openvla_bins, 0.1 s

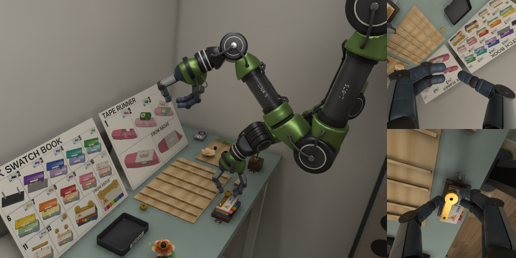R 122 213 1343, -7 88 47, 99 11 -6, 31, tips 0 -25 145, 12 23 146, -12 23 146. L -59 -74 1111, -47 69 55, -86 -20 -48, 20, tips 0 19 129, 12 -18 131, -12 -18 131. Base. Camera 1675, 9 -88 -46

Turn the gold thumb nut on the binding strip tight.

128 128 128 129 123 127 63 128 128 128 128 128 128 128 128 128 128 128 128 128 128 128 40 128 128 128 128 128 128 128 128 128 128 128 128
